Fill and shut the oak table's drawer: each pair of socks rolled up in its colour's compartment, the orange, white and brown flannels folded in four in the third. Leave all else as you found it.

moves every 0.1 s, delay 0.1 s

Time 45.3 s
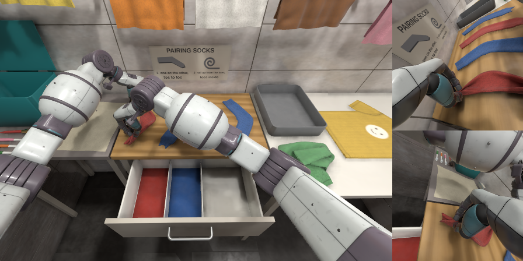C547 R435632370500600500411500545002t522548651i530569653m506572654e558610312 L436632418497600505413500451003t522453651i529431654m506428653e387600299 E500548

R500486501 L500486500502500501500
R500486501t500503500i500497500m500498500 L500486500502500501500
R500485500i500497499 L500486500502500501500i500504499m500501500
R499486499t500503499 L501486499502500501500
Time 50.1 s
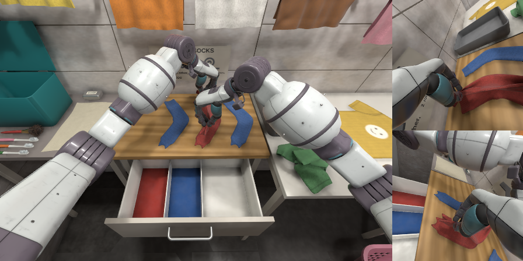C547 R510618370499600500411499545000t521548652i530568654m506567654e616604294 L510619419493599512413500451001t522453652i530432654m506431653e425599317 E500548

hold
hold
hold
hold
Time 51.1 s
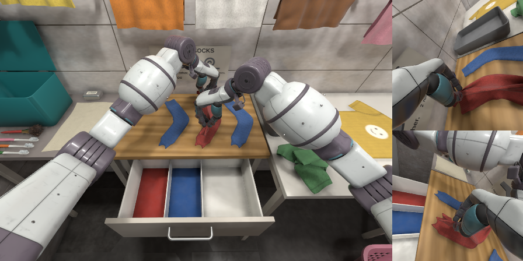C547 R510620371500600500411500545000t521548652i530568654m506567654e616605293 L510620419493599512413500451001t522453652i530432654m506431653e426600316 E500548

R502513500 L503513500
R502513500 L502512500499500500500
R500512500 L500512500499500499500
R498512500 L497512501498500499500
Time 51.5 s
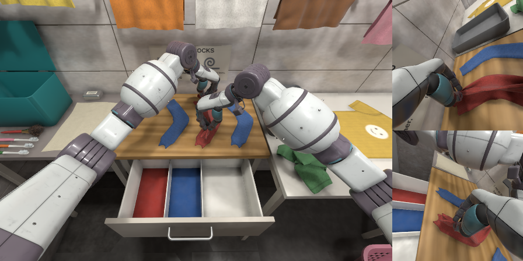C547 R511626371500600500411500545000t521548652i530568654m506567653e617607291 L511626419494599511413500451001t522453652i530432654m506431653e426602316 E500548

R495511499 L495512501497500498500
R494512500 L494511501496500498500
R494512500 L494512500496500498500
R494511500 L494511501496500498500
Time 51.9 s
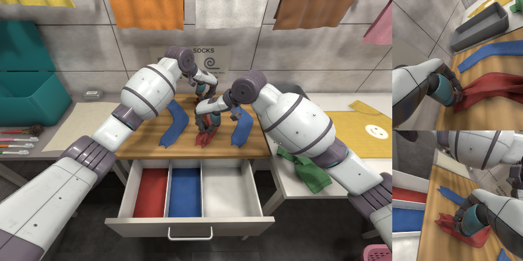C547 R509631371500600500411500545000t521548652i530568654m506567653e615609290 L509631419496600506413500451001t522453652i530432654m506431653e426603315 E500548

R495509500 L495509501497500498500
R497506500 L496506501498500499500
R499503500 L498503500
hold
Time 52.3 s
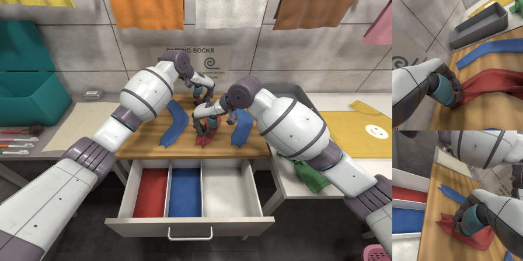C547 R507633371500600500411500545000t521548652i530568654m506567653e614610290 L508634419498600503413500451001t522453652i530432654m506431653e426603314 E500548

hold
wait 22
Rt501503499i500498499m500502500 Lt500497499i500502499m500499500
Rt500491501i500509500m500512501 Lt499509501i500491501m500489501
Rt500478501i500522500m500521501 Lt499521501i500478501m500479501
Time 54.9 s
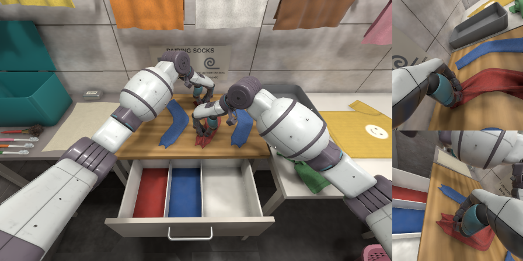C547 R507633371500600500411500545002t521547652i530569654m506571654e614610290 L508634419498600503413500451004t522454652i530431654m506428654e426603314 E500548

Rt500474501i500523500m500517500 Lt499525501i500476501m500479501
Ri500518500m500516500 Li500482500m500485500
Li500492500
hold
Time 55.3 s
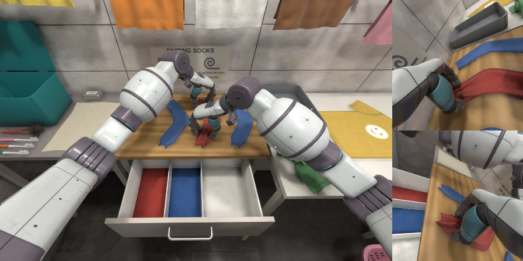C547 R507633371500600500411500545050t521522653i530593654m506592654e614610290 L508634419498600503413500451051t521478653i530406655m506406654e426603314 E500548

hold
hold
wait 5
R499498500t500505500i500497500m500497500 L500498500t500496500i500504500m500503500
R500496500t500508500i500494500m500493500 L500496500t500492500i500508500m500507500
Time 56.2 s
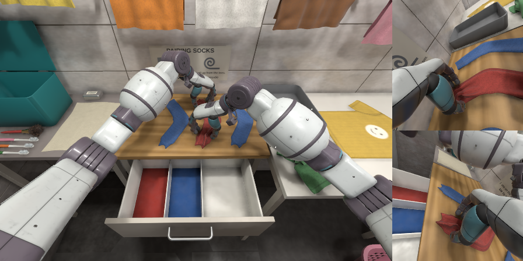C547 R507633371500600500411500545049t521523653i530593654m506593654e614610290 L508633419498600503413500451049t521477653i530408655m506407654e426603315 E500548

R500494500t500511500i500491500m500490500 L500495500t500489500i500511500m500510500
R500495500t500511500i500490500m500489500 L500495500t500489500i500511500m500511500
R500495500t500510500i500489500m500489500 L500495500t500490500i500511500m500511500
R500495500t500509500i500490500m500495500 L500494500t500491500i500506500m500505500
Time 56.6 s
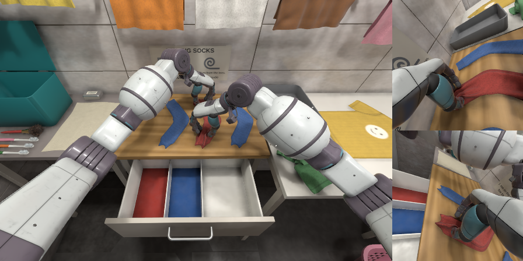C547 R507631371500600500411500545026t521535653i530582654m506581654e614609291 L508631419498600503413500451026t521465653i530420655m506419654e426602315 E500548

R500494500t500502500i500496500m500495500 L500495499t500498500i500505499m500505500
R500495500t500502500i500497500m500497500 L501495499t500497500m500504500
R500495500i500499500m500499500 L501495500t500500499i500503500m500501500
R499496500t501505499i500497499m500499499 L501495501t501495499i500504499m500501499
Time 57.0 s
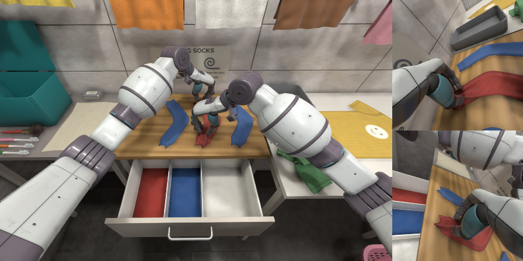C547 R507629371500600500411500545017t521539653i530576654m506576654e614609291 L508629419498600503413500451016t521461653i530425654m506424654e426602315 E500548

R497497501t500501500i500499500m500499500 L502497501t500499500i499500500m500501500
R496499502t500501500m500499500 L503500502t500499500i500500499
Rt500503499i500498500m500498500 Lt500497500i500501500m500502500
Rt500499500i500501500m500500501 L501500501t500502500i500498500m500499500
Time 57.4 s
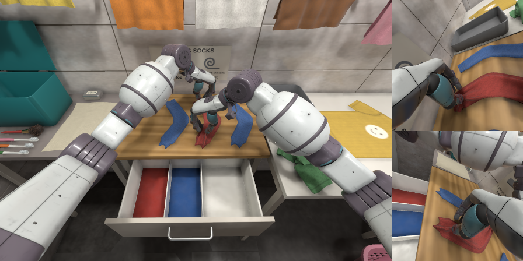C547 R506628371500600500411500545013t522541653i530575654m506575654e613608292 L509629419498600503413500451013t522459653i530426654m506425654e427601316 E500548

Rt500503500i500499500m500499500 Lt500499500i500500501m500501500
R500500500t500498501i500501501m500501500 Lt500501501i500498501m500499501
hold
hold
R500504500 L500503500
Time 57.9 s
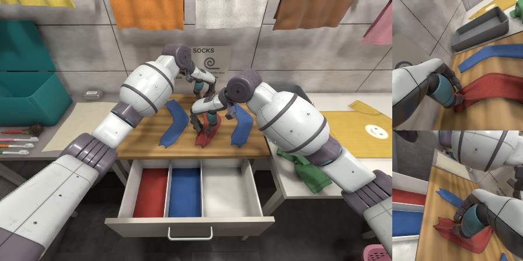C547 R506628371500600500411500545014t522541653i530575655m506575654e613608293 L509628419498600503413500451014t522459653i530425655m506424655e427601316 E500548

R500507500 L500507500
R500508500 L500509500
R500507500 L500508500
R500508500 L500508500
